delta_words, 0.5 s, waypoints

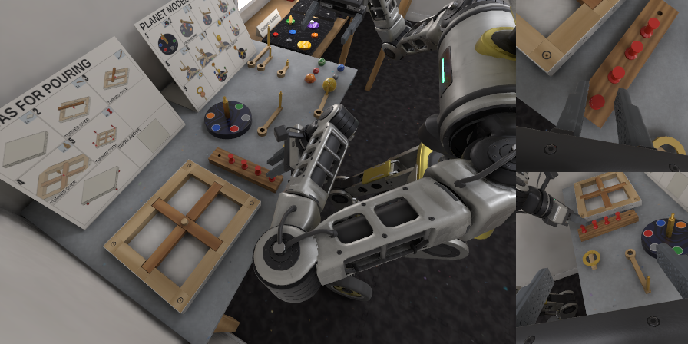R 167 341 663, -55 46 -70, -78 1 62, 110. L 24 524 352, -60 80 4, 7 0 100, 29. Base. Camera 604, -2 84 54, 100 2 0

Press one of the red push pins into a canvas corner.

R right 0 L left 1 down 27 near 1 tipaway 0 B500500500
